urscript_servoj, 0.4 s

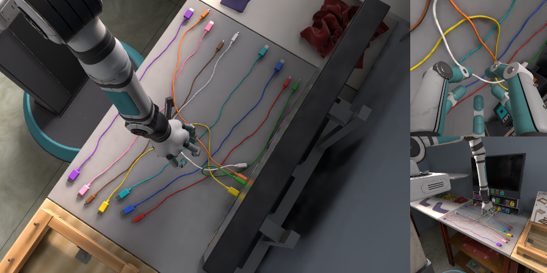R joints 12 67 105 -37 -15 50, 581 -74 76, 37 8 -93, 85 -43 30, 44, tips 0 -30 147, 29 -9 147, 18 24 147, -17 24 147, -29 -9 147. Torso joints 915. Base. Camera 748 -245 1274, -11 19 -98, 85 53 1
servoj([0.2161, 1.1679, 1.8273, -0.6464, -0.2584, 0.8704])
rq_move(185)
set_thumb([0.000, -0.030, 0.147])
set_index([0.029, -0.009, 0.147])
set_middle([0.018, 0.024, 0.147])
set_ring([-0.017, 0.024, 0.147])
set_little([-0.029, -0.009, 0.147])
set_torso([0.915])
set_base([0.000, 0.000, 0.0000])

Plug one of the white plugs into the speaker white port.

servoj([0.2122, 1.3083, 1.6659, -0.6806, -0.2413, 0.9095])
rq_move(184)
set_ring([-0.017, 0.025, 0.147])
set_little([-0.029, -0.010, 0.147])
